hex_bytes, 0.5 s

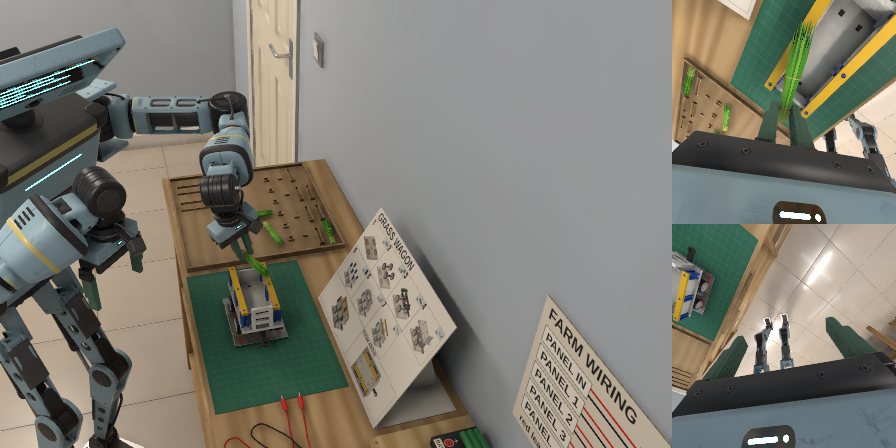R -371 890 999, 0 100 0, -42 0 -91, 110. L -171 1063 1323, 21 96 17, -75 27 -60, 17. Base. Camera 1220, 3 59 81, 100 -5 0

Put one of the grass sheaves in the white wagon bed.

8008008008008008000009728E789687C914B99FFF800800800
